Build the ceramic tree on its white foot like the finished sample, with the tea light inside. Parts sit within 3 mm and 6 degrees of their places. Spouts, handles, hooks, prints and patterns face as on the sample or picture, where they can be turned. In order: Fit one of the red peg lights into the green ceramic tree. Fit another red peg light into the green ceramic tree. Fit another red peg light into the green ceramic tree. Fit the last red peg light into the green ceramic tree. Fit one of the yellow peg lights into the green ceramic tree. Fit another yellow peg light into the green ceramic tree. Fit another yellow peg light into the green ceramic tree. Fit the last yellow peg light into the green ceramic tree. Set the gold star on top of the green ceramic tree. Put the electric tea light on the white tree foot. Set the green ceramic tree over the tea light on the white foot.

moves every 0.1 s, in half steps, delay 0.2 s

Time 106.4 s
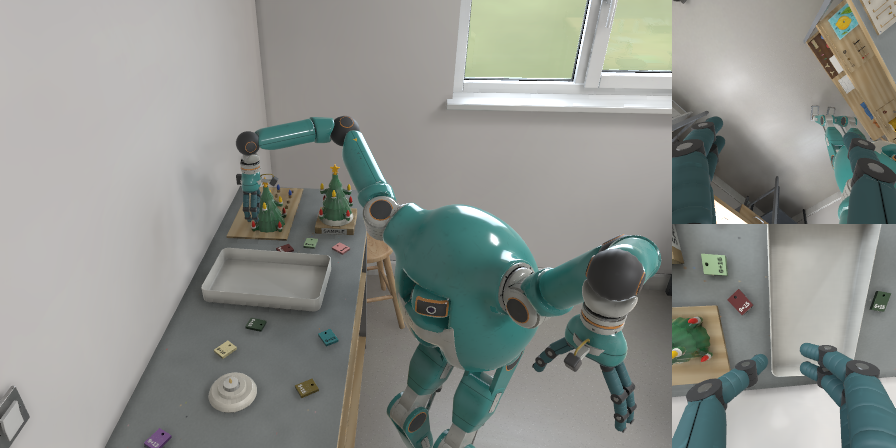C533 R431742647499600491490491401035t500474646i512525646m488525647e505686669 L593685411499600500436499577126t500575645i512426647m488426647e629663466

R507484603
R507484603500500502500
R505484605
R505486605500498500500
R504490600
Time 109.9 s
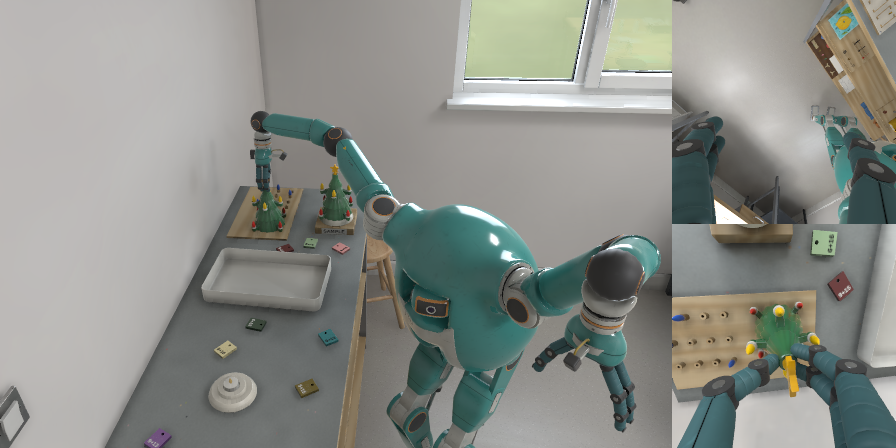C533 R432752703498599490488490401010t500487645i512515646m488513646e498696671 L593685411499600500436499577126t500575645i512426647m488426647e629663466

R500492500
R500482500
R500466498t500515493i500488495m500489496
R501454492t500514493i500489495m500490496
R500450478t500516492i500487495m500488495
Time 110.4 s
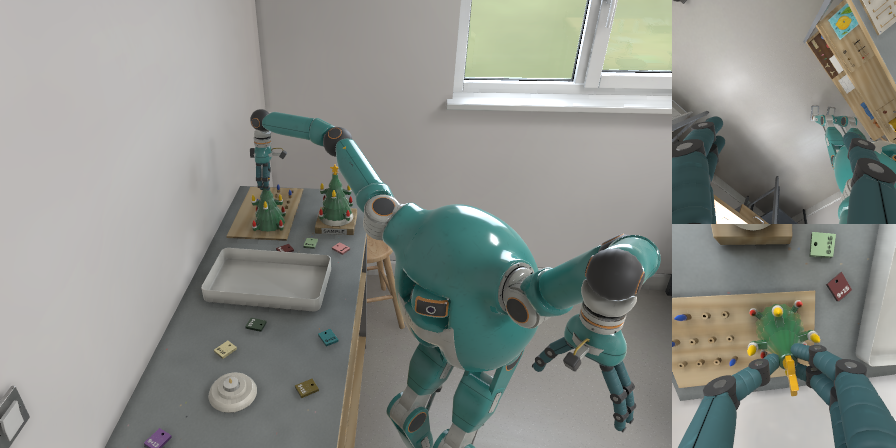C533 R432750703498599490488490401009t500488645i512515646m488513646e498696671 L593685411499600500436499577126t500575645i512426647m488426647e629663466

R499452461t500518491i500485494m500487494
R498462436t500520490i500484493m500485494
R497470418
R497476406
R496482402
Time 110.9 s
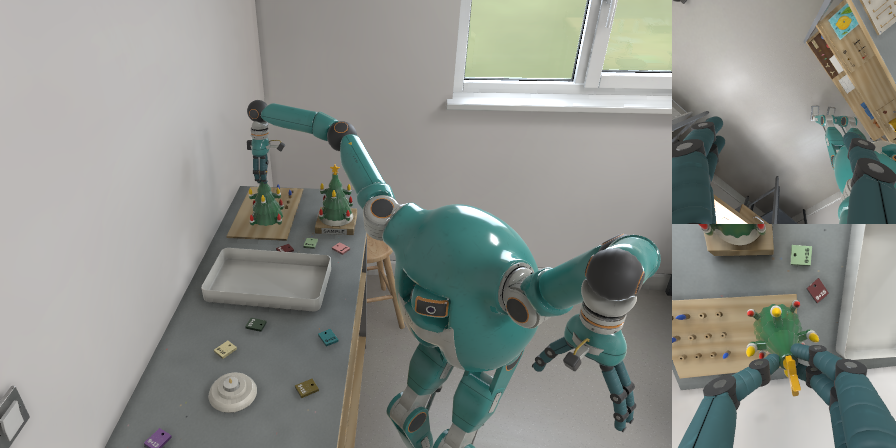C533 R432738692498600491488490401009t500488645i512515646m488512646e501691670 L593685411499600500436499577126t500575645i512426647m488426647e629663466

R496486400
R496488400
R497490398
R497490398
R497490398
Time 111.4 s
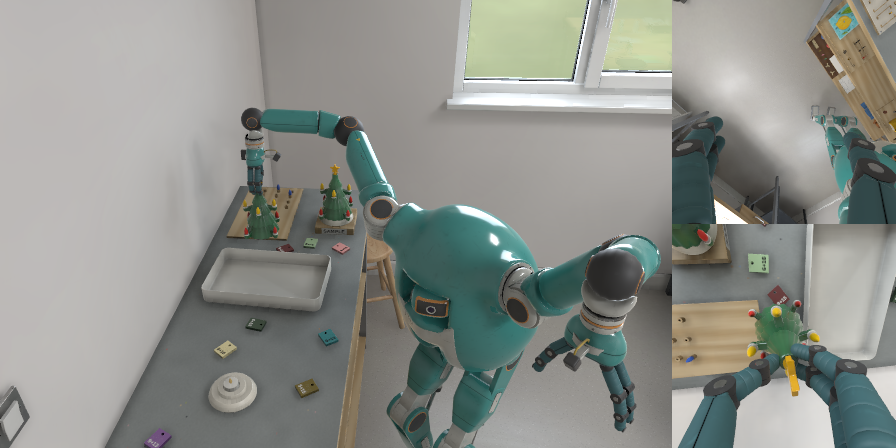C533 R431735662498600491488490401009t500488645i512515646m488512646e507686670 L593685411499600500436499577126t500575645i512426647m488426647e629663466

R496492400498502500500
R498492400
R498492400
R497492398
R497492398
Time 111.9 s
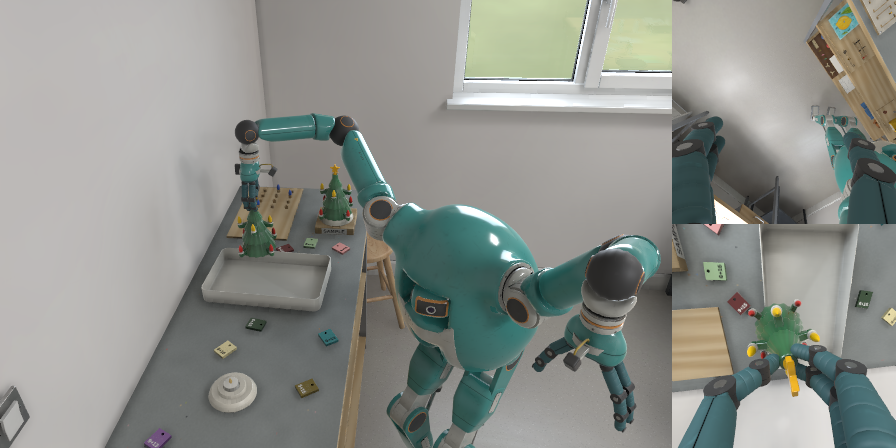C533 R431733634498600490487490401009t500488645i512515646m488512646e501685667 L593685411499600500436499577126t500575645i512426647m488426647e629663466

R499492398
R498492400
R496492400
R497492398
R499492398
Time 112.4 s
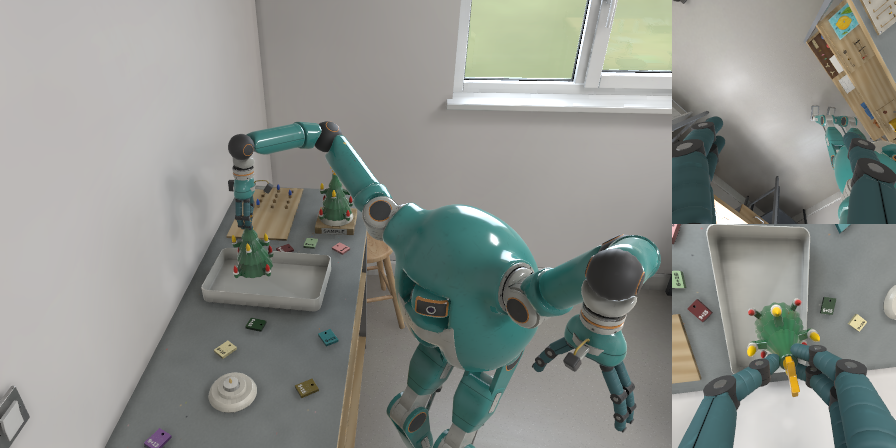C533 R430731606498599490487490401009t500488645i512515646m488512646e486689660 L593685411499600500436499577126t500575645i512426647m488426647e629663466

R498492400
R497492398
R497494398
R497494398e432534416
R497494398
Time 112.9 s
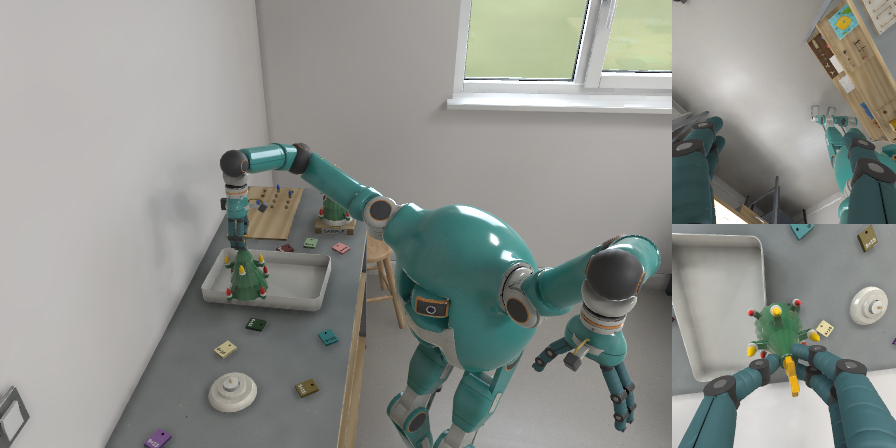C533 R430730580499599490487490401009t500488645i512515646m488512646e468699649 L593685411499600500436499577126t500575645i512426647m488426647e629663466

R499494398500502500500e456510410 Le500502500
R497496398e465496414
R496496400498500500500e475488416
R496498400e483482417
R494502399e486486410
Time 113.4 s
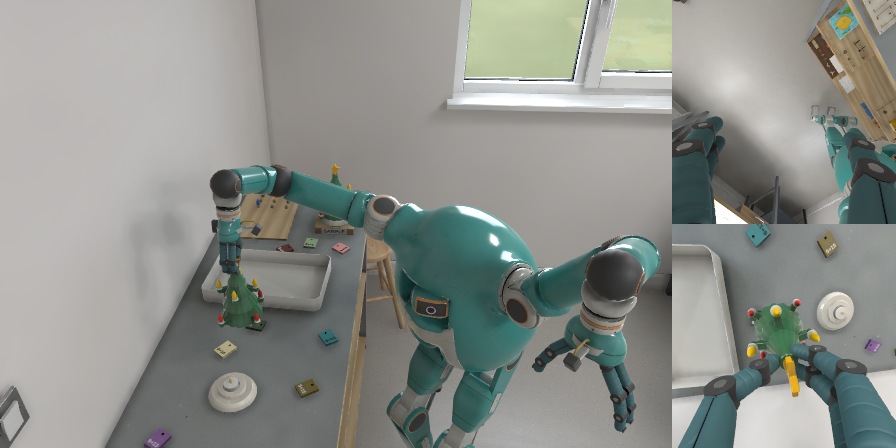C533 R429729549499599490486490402009t500488645i512515646m488512646e452703619 L593685411499600500436499577126t500575645i512426647m488426647e628663466

R494502399e491494409
R494506399
R494510401
R495514409
R494522422
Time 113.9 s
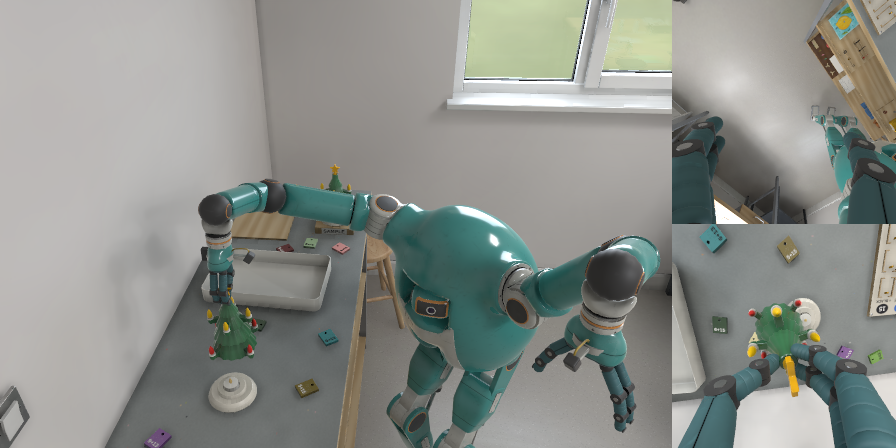C533 R427731522500599490486490401009t500488645i512515646m488512646e450702593 L593685411499600500436499577126t500575645i512426647m488426647e628663466

R495526442
R495530462
R497536481t500519491i500483493m500486494
R499538494
R500530500
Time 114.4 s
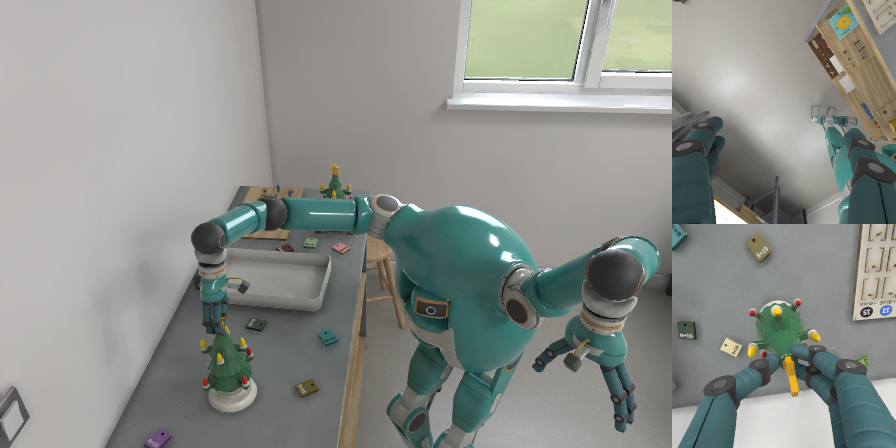C533 R426740507499599489486489401009t500488645i512515646m488512646e451705580 L593685411499600500436499577126t500575645i512426647m488426647e628663466

R502518502
R502508500
R500500500
hold
hold
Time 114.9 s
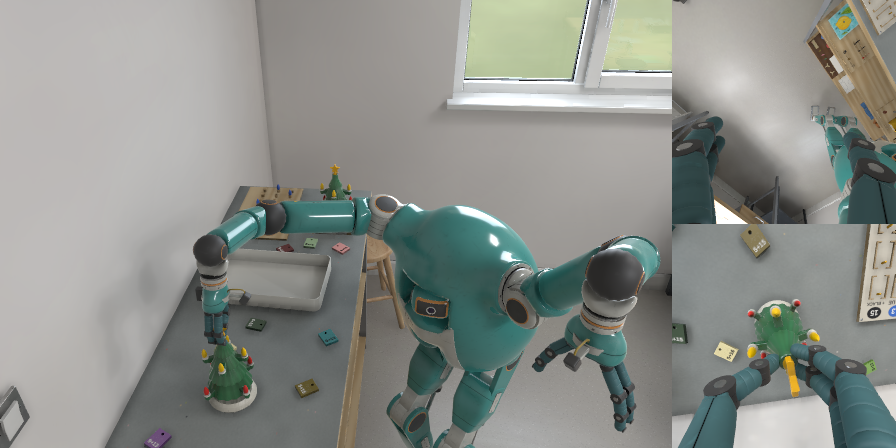C533 R426745507499599489486489402009t500488645i512515646m488512646e451708581 L593685411499600500436499577126t500575645i512426647m488426647e628663466

R502498500500502500500
R502500500500506502500
R504502501500510502500
R506504499502512502500
R506506499501512504500
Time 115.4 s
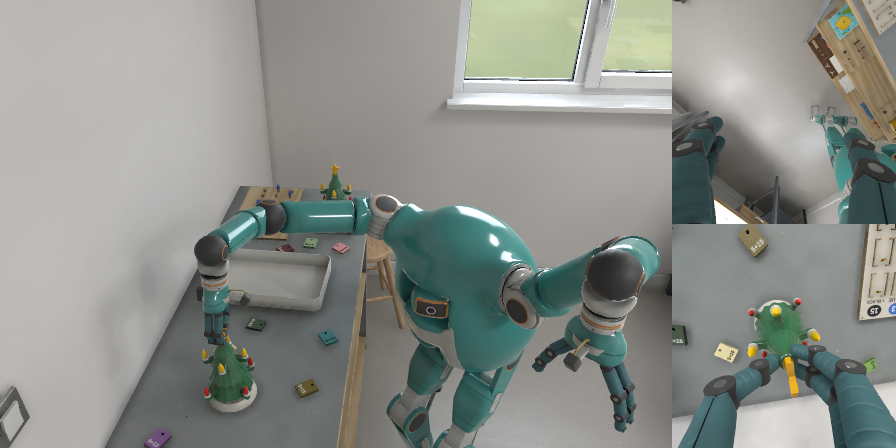C533 R427745507498599489482489402009t500488645i512515646m488512646e450708582 L593685411499600500436499577126t500575645i512426647m488426647e628663466

R506506499499510504500e499496506
R504506501500508502500
R502506500
R500510502
R500508500
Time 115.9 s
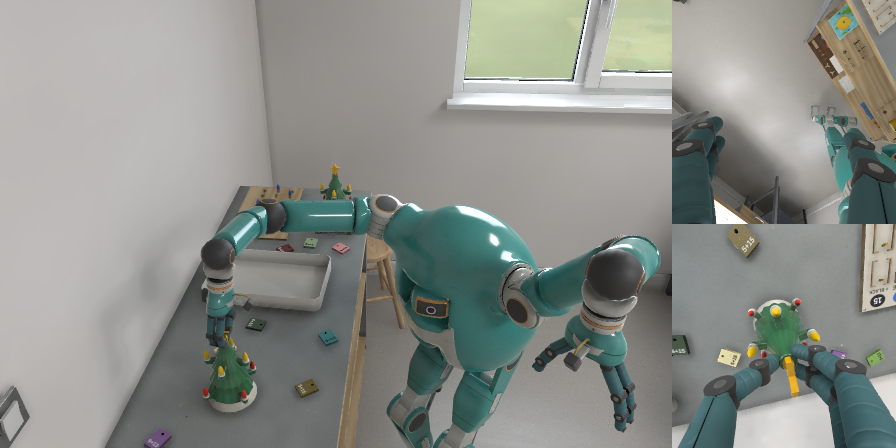C533 R428748507495599490475489404009t500488645i512515646m488512646e450708583 L593685411499600500436499577126t500575645i512426647m488426647e629663466

R500506500
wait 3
R500502500t500510496i500491497m500493498
Rt500499500i500499500m500499500
Rt500498500i500501500m500501500
Rt500497500i500503500m500502500
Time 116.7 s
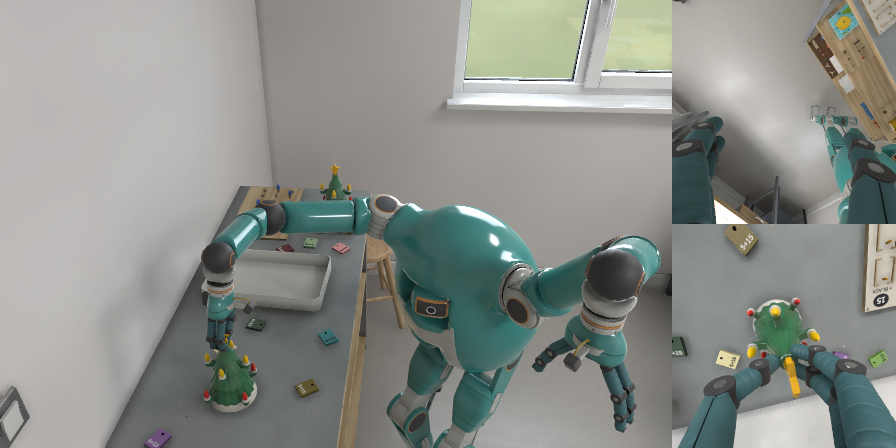C533 R428749507495599490475489404010t500487645i512515646m488513647e450709583 L593685411499600500436499577126t500575645i512426647m488426647e629663466

Rt500497500i500504500m500503500
Rt500491500i500508500m500508500
Rt500491500i500508500m500510499
Ri500504500
Ri500500501m500503500
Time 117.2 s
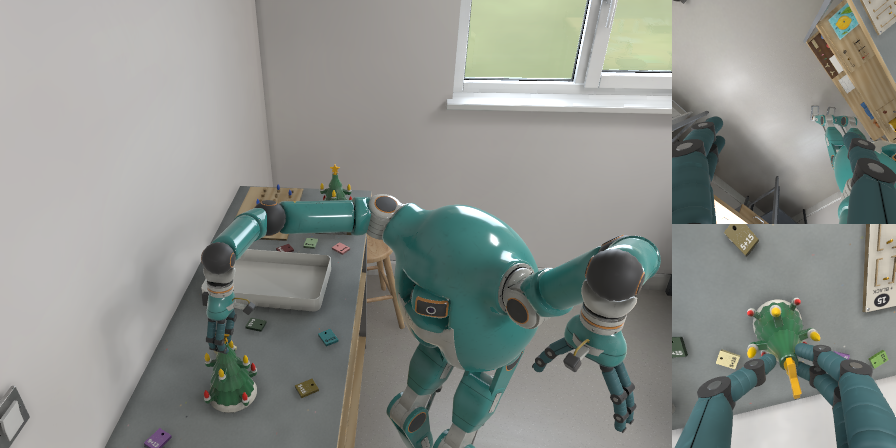C533 R428750507495599490475489404022t500481646i512521647m488519647e450709583 L593685411499600500436499577126t500575645i512426647m488426647e628663466

Ri500498500
R500494500i500499500
R500486500
R502468500t500492500i500508500m500508500
R502450500t500485500i500515500m500515500
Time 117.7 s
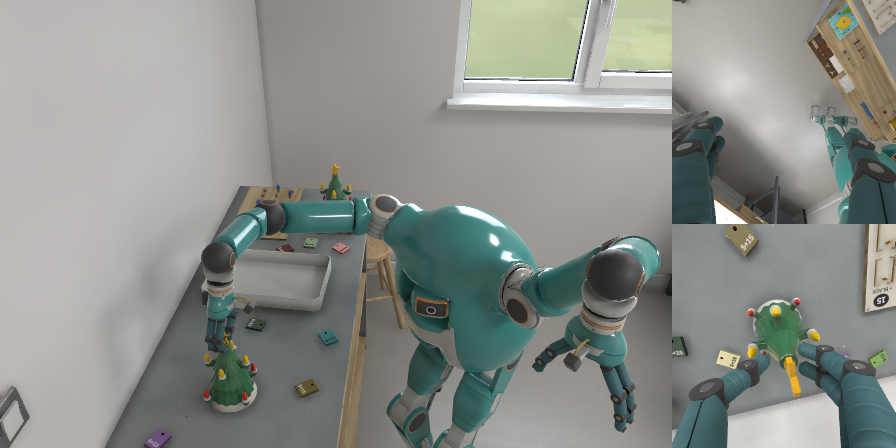C533 R428748507495599490475489404030t500476646i512523647m488523647e450709583 L593685411499600500436499577126t500575645i512426647m488426647e629663466

R506436501500500498500
R514430501502498498500
R527428499507496497500e518452479
R543434500509492496500m500501500e521440484
R551442501511492496500e523442486
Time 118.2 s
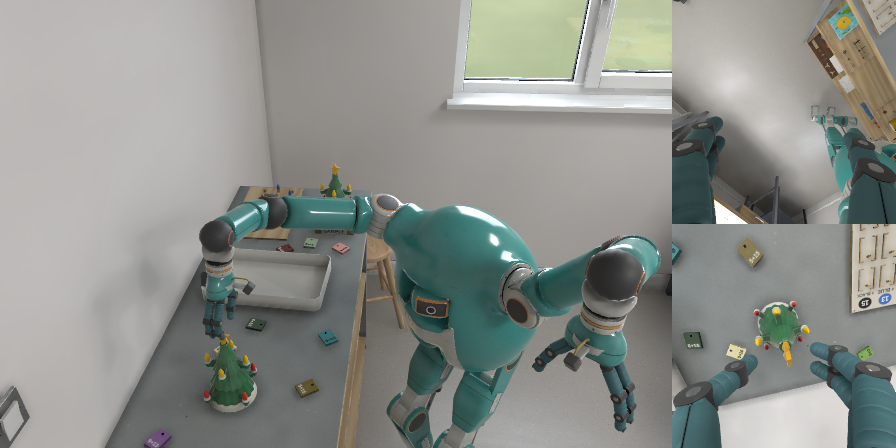C533 R431731507496600492476491403059t500462646i512537647m488538647e453700579 L593685411499600500436499577126t500575645i512426647m488426647e629663466

R549450501511492496500e523444486
R538460501507494495500e520454490
R524472500505496497500e516470493 Le504498501
R512486500e509484496
R504498499
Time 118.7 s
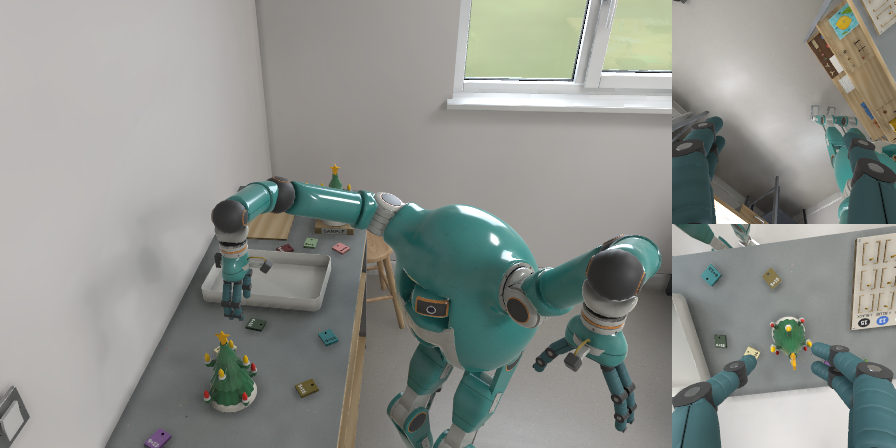C533 R442718508500600499482499402060t500461646i512538647m488538647e459686576 L593684411499600500436499577126t500575645i512426647m488426647e629662466

hold
hold
hold
hold
hold
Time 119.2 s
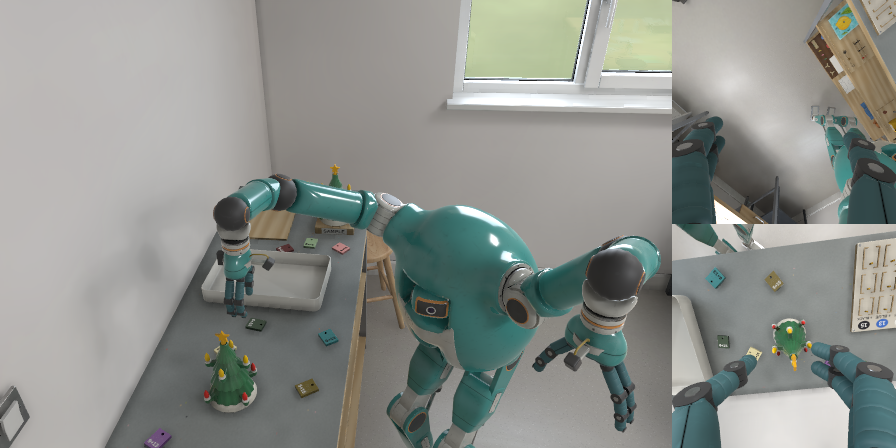C533 R443718508500600500482500402060t500461646i512538647m488538647e459686576 L593685411499600500436499577126t500575645i512426647m488426647e629663465

hold
hold
hold
hold
hold
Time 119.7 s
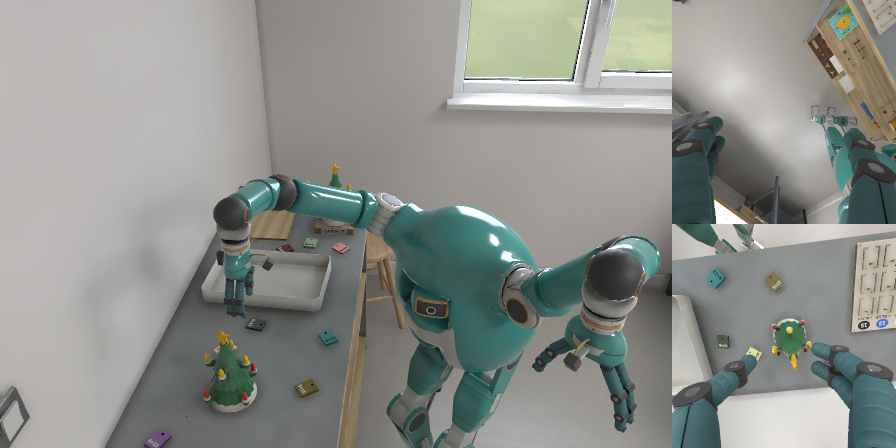C533 R443718508500600500482500402060t500461646i512538647m488538647e459686576 L593685411499600500436499577126t500575645i512426647m488426647e628663465

hold
hold
hold
hold
hold
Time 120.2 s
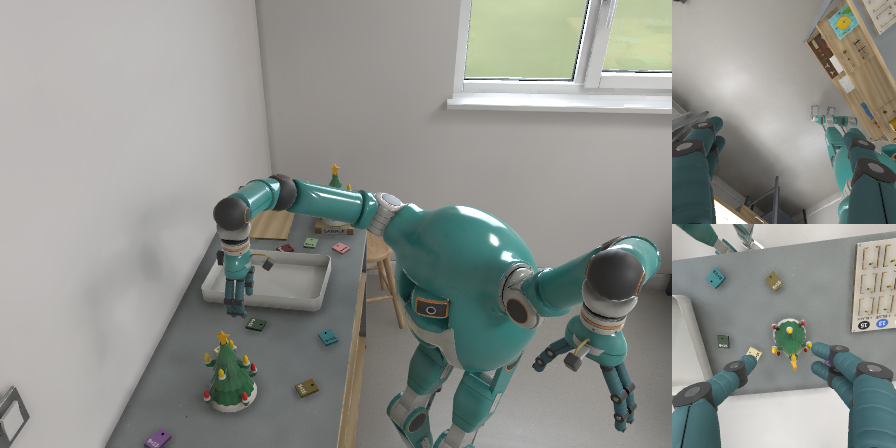C533 R443718508500600500482500402060t500461646i512538647m488538647e459686576 L593685411499600500436499577126t500575645i512426647m488426647e628663465

done
